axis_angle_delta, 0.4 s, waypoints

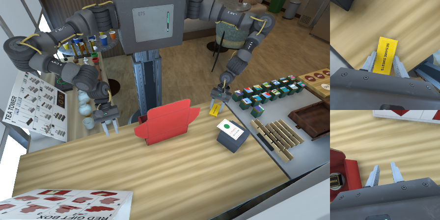R 514 -342 121, 47 2 -88, 3 -100 0, 32. L 473 274 21, 19 -22 -96, -76 -65 0, 48. Base. Camera 1025 -266 787, -63 23 -74, 34 94 1

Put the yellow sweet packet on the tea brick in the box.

right position: 0.7 0.9 0.1; rotation: 0.42 -0.18 0.89 11.2; gripper: 1.5
left position: 0.0 -1.3 4.5; rotation: -0.04 -0.16 0.99 3.0; gripper: 4.3
base: 0.0 0.0 0.0
